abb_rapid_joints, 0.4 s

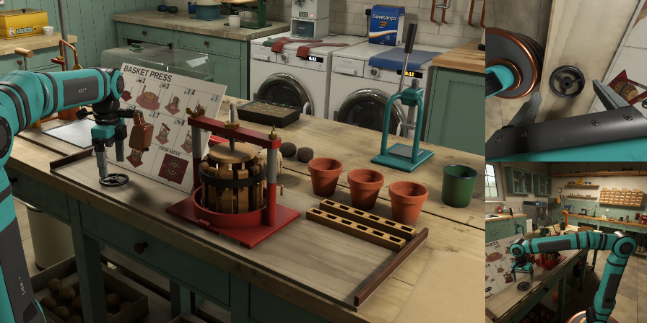R joints -51 -9 110 0 79 92, 379 390 70, 0 -1 -100, 66 75 -1, 98. Camera 15 -969 660, 45 80 -39, 87 -49 0
MoveAbsJ [-50.9,-8.6,109.5,-0.3,79.4,92.2], vmax, fine, tool0;
g_MoveTo 98.3;

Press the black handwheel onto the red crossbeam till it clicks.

MoveAbsJ [-50.9,-8.6,111.2,-0.2,77.3,92.7], vmax, fine, tool0;
